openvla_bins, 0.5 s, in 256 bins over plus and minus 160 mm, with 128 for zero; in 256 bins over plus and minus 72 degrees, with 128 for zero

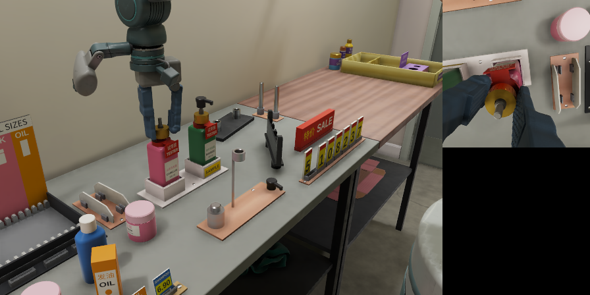R -139 -33 810, 0 90 43, -91 19 -38, 32. Camera 474, -1 -90 -43

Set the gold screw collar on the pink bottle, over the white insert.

126 123 140 128 217 172 57
